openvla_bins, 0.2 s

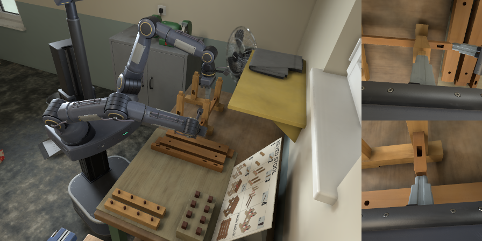R 92 53 1288, 23 12 96, 93 28 -26, 0. L 141 -126 1276, 4 80 59, -38 56 -74, 0. Base. Camera 928, 5 -78 -62

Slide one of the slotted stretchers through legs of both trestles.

133 121 137 128 128 128 0 128 128 128 128 128 128 0 128 128 128
